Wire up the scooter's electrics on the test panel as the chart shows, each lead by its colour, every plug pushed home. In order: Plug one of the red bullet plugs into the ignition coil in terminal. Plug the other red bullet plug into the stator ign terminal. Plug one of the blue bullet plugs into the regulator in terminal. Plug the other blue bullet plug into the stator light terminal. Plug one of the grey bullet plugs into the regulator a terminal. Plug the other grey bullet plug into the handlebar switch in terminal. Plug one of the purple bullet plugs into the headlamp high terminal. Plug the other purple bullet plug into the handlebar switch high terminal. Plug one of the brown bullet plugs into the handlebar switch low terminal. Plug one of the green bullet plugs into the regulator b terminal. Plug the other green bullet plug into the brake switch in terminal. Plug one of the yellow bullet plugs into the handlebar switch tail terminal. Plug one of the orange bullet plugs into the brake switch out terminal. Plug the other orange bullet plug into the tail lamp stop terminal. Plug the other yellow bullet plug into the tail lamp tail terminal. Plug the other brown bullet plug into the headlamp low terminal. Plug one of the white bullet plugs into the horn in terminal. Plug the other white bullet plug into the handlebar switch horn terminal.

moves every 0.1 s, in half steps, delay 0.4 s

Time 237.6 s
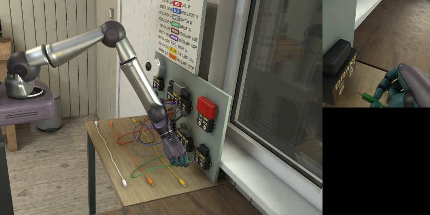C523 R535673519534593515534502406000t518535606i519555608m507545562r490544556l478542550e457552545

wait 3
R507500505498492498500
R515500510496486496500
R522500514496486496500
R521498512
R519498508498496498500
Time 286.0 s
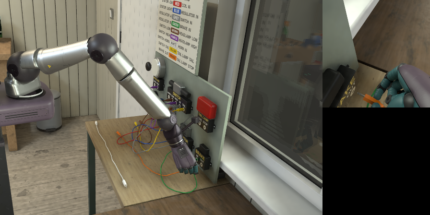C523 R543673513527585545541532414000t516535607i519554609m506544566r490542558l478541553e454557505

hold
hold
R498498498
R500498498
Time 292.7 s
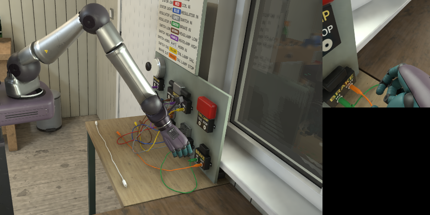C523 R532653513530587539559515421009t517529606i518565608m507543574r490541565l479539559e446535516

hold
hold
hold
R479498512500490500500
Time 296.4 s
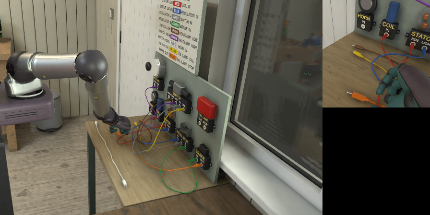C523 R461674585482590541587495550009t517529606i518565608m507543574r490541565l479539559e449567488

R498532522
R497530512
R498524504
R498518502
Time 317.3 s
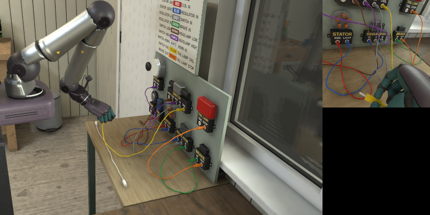C523 R451652565524592530591490460000t518535606i519555609m506545563r490543556l478542551e445532534

R543462373500524498500
R543462373498526498500
R543462373498526498500
R545462375498526500500
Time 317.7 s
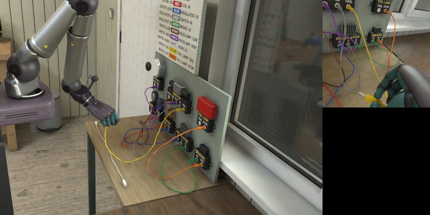C523 R458647546527592527586490450000t518535607i519555609m506545563r490543556l478542551e436522522

R549460376500524500500
R556460381500524500500
R571460396500524498500
R590462416498524498500
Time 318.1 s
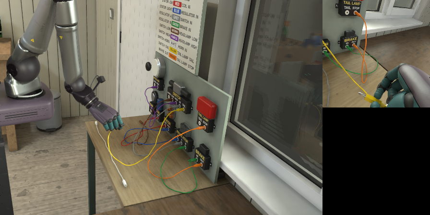C523 R466641525531592522578489438000t518535607i519555609m506545563r490543556l478542551e421513514

R611468450498524498500e525504526
R625474483498524498500t500506497i501493496
R629480519500524500500t500507496i502492495
R627486545500526500500t500508495i502491494
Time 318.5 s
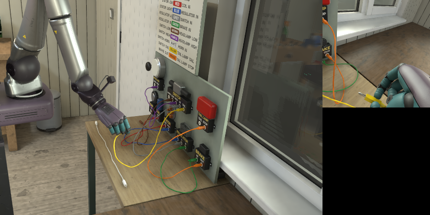C523 R478634505535592517567489427000t518535607i519555609m506545563r490543556l478542551e411508513

R625488561500526498500t500509495i502490493
R622490568498526498500t501510495i502489493e568536575
R618494568498524498500t501511495
R613498564500524500500t500507497i502492495
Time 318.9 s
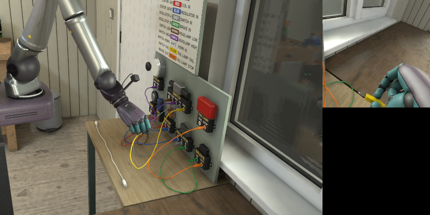C523 R497631503537592513558488419000t518535606i519555609m506545563r490543556l478542551e417509518

R600508556500522500500t500506497
R585514545500518500500t500505498i501493496
R566516533500512500500
R549512523i501494496
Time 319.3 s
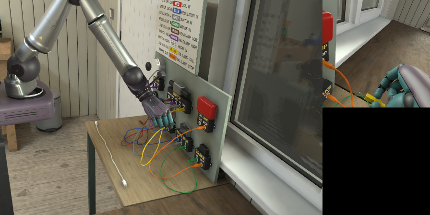C523 R520629515539592506544487411000t518536606i519555609m506545563r490543556l478542551e431517533

R529506511t500506497i501493495
Rt500505498i501494496
R502500500500500498500
R498498500
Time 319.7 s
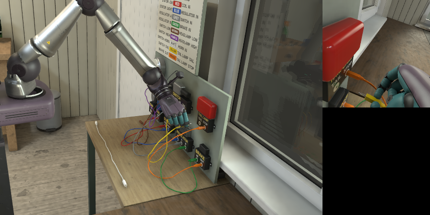C523 R532631521539592503537487408000t518535606i519555609m506545563r490543556l478542551e438523536

hold
hold
R507500505498496500500
R513500511498492500500
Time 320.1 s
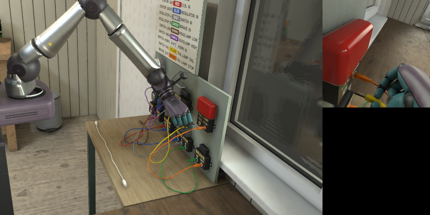C523 R534632522539592503536487408000t518535606i519555609m506545563r490543556l478542551e441526536

R520500514498492500500
R519500512498494500500
R517500508
R515500506
R511498505
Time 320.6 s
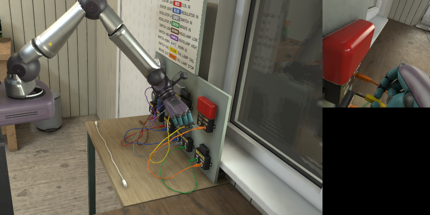C523 R535632523539592503538486408000t518535606i519555609m506545563r490543556l478542551e441526537

R508498503
R506496503500500498500
R504494502
R500492502
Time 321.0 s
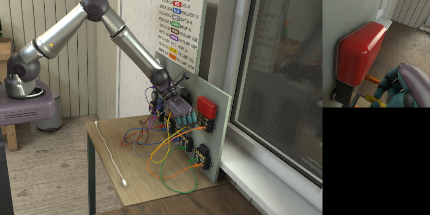C523 R539633525539592503540486410000t518535606i519555609m506545563r490543556l478542551e443528537

Ri501493495
R498494502t501506497
Rt501507496i502491494
Rt501509496i502490494
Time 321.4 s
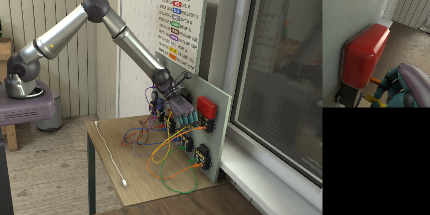C523 R540632526539592503540485410000t518535606i519555609m506545563r490543556l478542551e443529537

Ri503489493
Rt501511495i503488492
hold
R500496502t502516491i504483488r500500501
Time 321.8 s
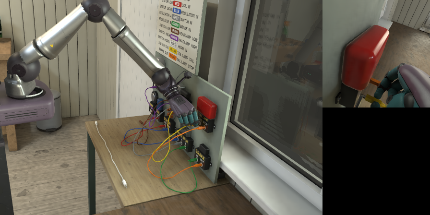C523 R540632526540592503540485410000t518535606i519555609m506545563r490543556l478542551e443529537

R500494502t503520487i505480484
R502494504
R505494506t503521487i505478483r499500499
R507494507
R509494509
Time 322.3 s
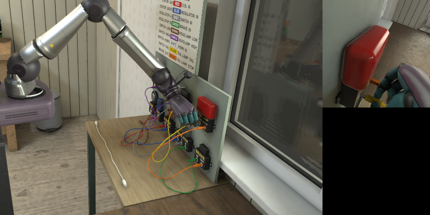C523 R540632526540592503540485410000t518536607i518555609m506545563r490543556l478542551e443529537

R511494511
R511494511
R511494513
R514494515
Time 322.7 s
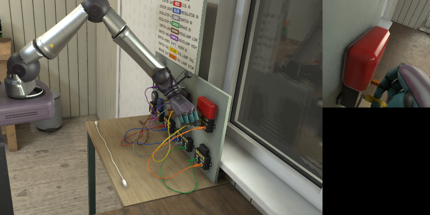C523 R541631526539592502540485410000t517536607i518556609m506545563r490543556l478542551e443529537

R516494514
R518494516
R518494516
hold
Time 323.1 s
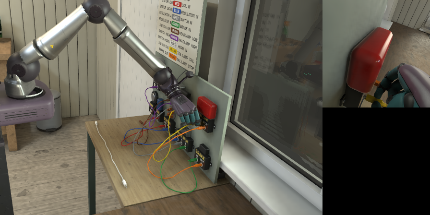C523 R542631527539592502540485409000t516537607i518556610m506545563r489543556l478542551e444530537

hold
hold
R501496506t504517489i504481486
R494498499500500500500t503512493i503486491
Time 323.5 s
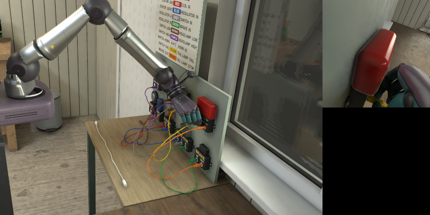C523 R543631527539592502539485409000t515537606i518556610m506545563r489543556l478542551e445531537

Rt501504498i501495497
R492498499t500499500i500501500
Rt500497500i500503500
Rt499494500i499505500
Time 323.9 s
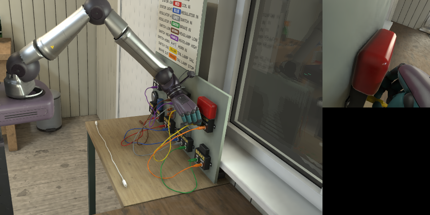C523 R543631527539592502540485409000t515537606i518556610m506545563r489543556l478542551e445531537

Rt501493501i499508498m500499505r500498504l501498503
Rt501497500m500499506r500499504l501497504
Rt502500500i500502498m500500506r501498507l500499503
Rm500500506l501498503
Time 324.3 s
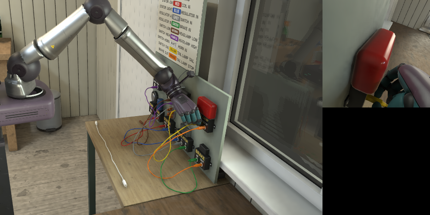C523 R543631528539592502539485409002t515535606i518559610m506545563r489543556l478542551e444530537

R498498498t501500500i500498500m500500505r500500504l501498503
Rr500500502l501499503
R494492497m500500502r500500502
R487484495t500493500i500506500
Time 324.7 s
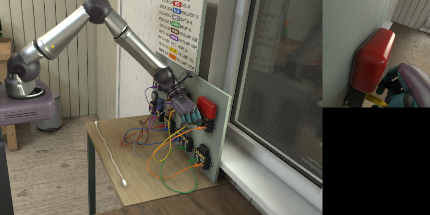C523 R542631527539592502539485409008t517531606i517565608m506544569r490541562l478540555e444530537

R471474491t499491500i499508500r500500501l500500501
R453472491l500500501
R428478500502494500500
R405488514502490500500l500501501
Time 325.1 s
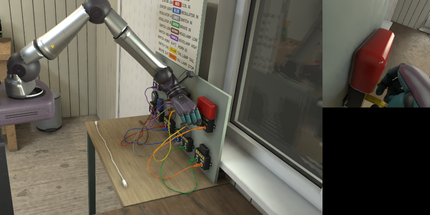C523 R542631527539592502539485409008t517531606i518564608m506544574r490540565l479538558e444530537

R387504534502484500500
R376516547502482502500
R373524554504480502500
R371526556504478502500
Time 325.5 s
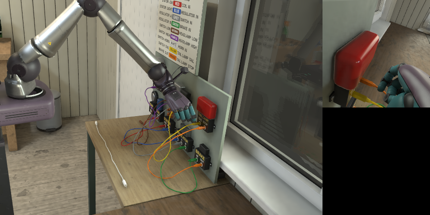C523 R534627526539592503541485410020t516522606i517572608m506544574r490540566l479539559e439524537

R371526556504478502500
R371526556504478502500
R373526558504478502500
R374528560504478502500
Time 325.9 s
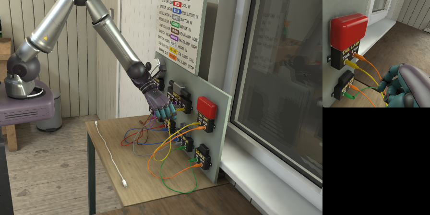C523 R514629534539592508550487414020t516522606i517572608m506544574r490540566l478539560e429516539

R380532567504478500500
R389536576504478500500
R405540591504478502500
R422546603504478502500e535530543
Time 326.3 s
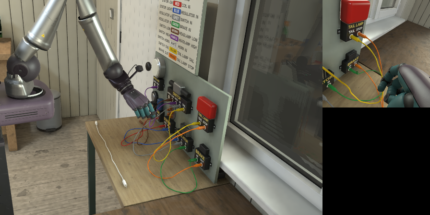C523 R493634543537592515560489421020t516522606i517572608m506544574r490540566l478539560e422511541

R446550614504478502500e548542553
R466554620504478502500
R491552626504478500500
R507554626504478500500
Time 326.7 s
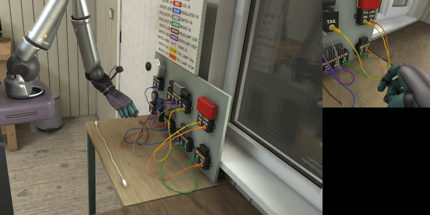C523 R475640557534591521570490429020t516522606i517572608m506544574r490540566l478539560e421511545

R519552627504478500500
R527554626504478502500
R529552626504478502500
R531552625504478502500
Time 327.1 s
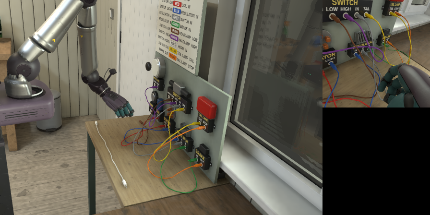C523 R470649577531591527578492438020t516522606i517572608m506544574r490540566l478539560e429519555

R531552625504476500500
R531550623504478500500
R530550613504480500500
R527550602504482500500
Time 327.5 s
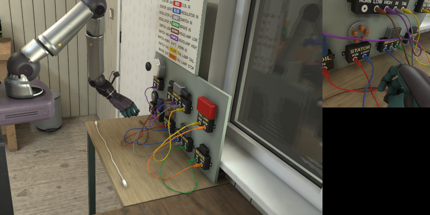C523 R474658599527591532585493448020t516522606i517572608m506544574r490540566l478539560e436529565

R522550576
R516548553502492500500
R509532527
R503516510
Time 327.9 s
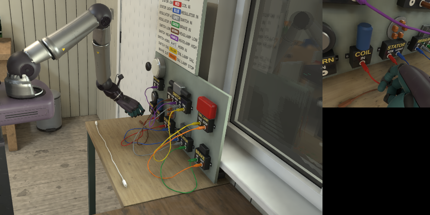C523 R479667619522590537591494459020t516522606i517572608m506544574r490540566l478539560e439540575

R500504500502500500500
hold
hold
hold
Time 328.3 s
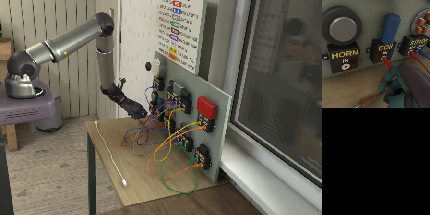C523 R481674629520590539593495463020t516522606i517572608m506544574r490540566l478539560e441550581

R510506501
R521514504
R527524505
R525530505
R518534502
